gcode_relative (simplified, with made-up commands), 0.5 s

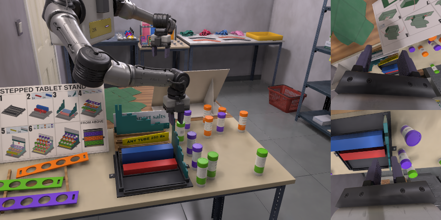R 526 -241 193, 1 0 -100, 83 55 1, 26. L 329 187 349, 0 0 -100, 99 -13 0, 60. Base. Camera 752 -1194 695, -25 87 -42, 96 28 2

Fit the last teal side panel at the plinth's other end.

T1 G91 G1 X-94.1 Y51.8 Z0.5 A-0.3 B0.1 C33.2 S31.8
